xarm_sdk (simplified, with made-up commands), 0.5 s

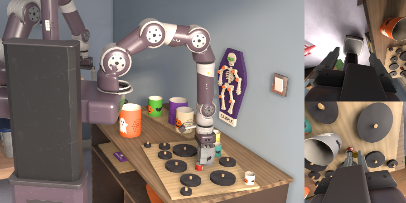R 148 -530 65, 0 -1 -100, -97 -24 0, 18. L 414 22 274, 0 0 -100, 0 -100 0, 94. Base. Camera -1300 -417 807, 94 6 -33, 8 -100 3
right.set_servo_cartesian([148.2, -530.3, 64.7, 179.8, -0.3, -76.0])
right.set_gripper_position(166)
left.set_servo_cartesian([413.6, 21.5, 274.1, -179.9, 0.1, 0.0])
left.set_gripper_position(850)
base.move(0.0, 0.0, 0.0)

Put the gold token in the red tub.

right.set_servo_cartesian([161.3, -524.0, 60.0, 179.7, -0.2, -73.7])
right.set_gripper_position(133)
left.set_servo_cartesian([413.8, 21.6, 274.0, -180.0, 0.1, 0.0])
